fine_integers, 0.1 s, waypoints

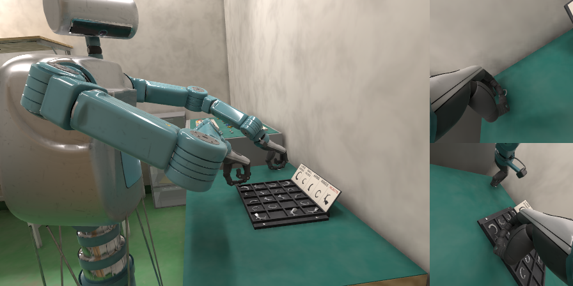R 463 -2 36, 0 1 -100, 94 33 0, 0, tips 18 38 106, 19 53 108, 6 45 63. L 663 207 -4, 1 0 -100, -96 -29 -1, 0, tips 17 -37 106, 19 -54 108, 7 -43 74. Base. Camera 338 -770 372, 7 97 -23, 99 -9 -8
46310,-181,3606,-18103,-25650,-92,0,1780,3793,10602,1903,5259,10758,629,4540,6269,66300,20719,-393,-25242,18628,-99,0,1723,-3692,10640,1875,-5437,10797,670,-4323,7422,0,0,0

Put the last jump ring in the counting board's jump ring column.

49721,-6535,3606,-18022,-25701,-20,92,1856,4119,10382,1943,4979,10608,628,4553,6279,66214,20693,-533,-25245,18648,-43,0,1727,-4040,10641,1959,-5108,10758,665,-4329,7440,-9,10,0
